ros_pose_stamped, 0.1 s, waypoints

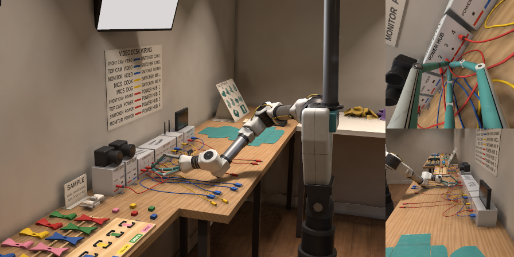R 779 -221 40, 97 0 -24, -24 0 -97, 1, tips 0 -10 200, 5 3 196, -4 2 195. Base. Camera -145 1704 717, 35 -91 -22, -93 -36 0
pose: {position: {x: 0.7795, y: -0.2208, z: 0.0404}, orientation: {x: -0.559, y: 0.556, z: -0.434, w: 0.436}}
gripper: {position: 0.0012}
thumb: {thumb_x: 0.0000, thumb_y: -0.0103, thumb_z: 0.2003}
index: {index_x: 0.0050, index_y: 0.0026, index_z: 0.1955}
middle: {middle_x: -0.0045, middle_y: 0.0023, middle_z: 0.1952}
base: {forward: 0.0000, left: 0.0000, turn_left: 0.000}

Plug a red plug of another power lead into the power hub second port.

pose: {position: {x: 0.7803, y: -0.2210, z: 0.0391}, orientation: {x: -0.562, y: 0.556, z: -0.433, w: 0.433}}
gripper: {position: 0.0226}
thumb: {thumb_x: 0.0000, thumb_y: 0.0149, thumb_z: 0.1903}
index: {index_x: -0.0170, index_y: -0.0101, index_z: 0.1837}
middle: {middle_x: 0.0165, middle_y: -0.0094, middle_z: 0.1837}
base: {forward: 0.0000, left: 0.0004, turn_left: 0.000}
